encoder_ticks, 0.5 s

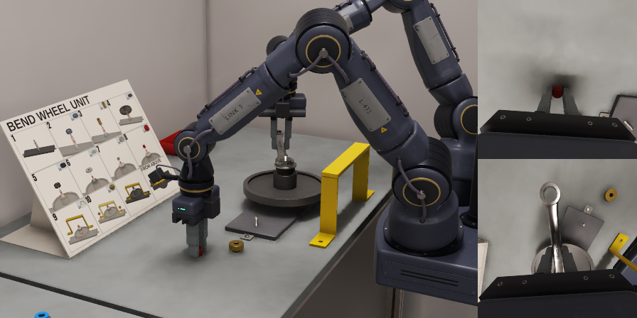R joints -34 36 -4 90 -17 64 103, 451 -7 979, 2 0 -100, -89 -45 -2, 19. L joints 14 29 -11 95 -18 49 -12, 455 391 875, 0 0 -100, 1 -100 0, 21. Torso joints 487. Base. Camera -227 1544 1527, 43 -84 -33, -89 -45 -1
1656,2459,2004,3072,1855,2782,3216,19,2202,2378,1924,3133,1848,2606,1915,21,487,0,0,2048

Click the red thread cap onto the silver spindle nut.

1617,2417,1964,3138,1879,2769,3381,10,2203,2377,1923,3135,1848,2604,1915,12,487,0,0,2048
